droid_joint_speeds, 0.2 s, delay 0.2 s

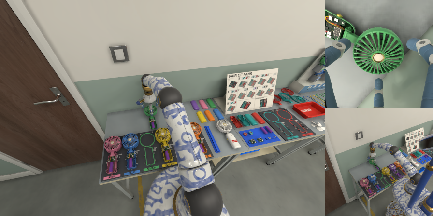R joints -6 58 7 56 -7 65 12, 687 88 50, 1 -1 -100, 100 0 1, 104, tips 0 -60 147, 52 30 147, -52 30 147. Torso joints 504. Base. Camera 41 135 731, 67 -14 -73, -20 -98 0

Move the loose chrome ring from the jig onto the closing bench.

[0.00, -0.06, 0.00, -0.06, 0.01, 0.11, -0.01, 0.27, 0.000, 0.000, 0.000, 0.000, 0.000, 0.000, 0.000, 0.000, 0.000, 0.000, 0.000, 0.000, 0.00]
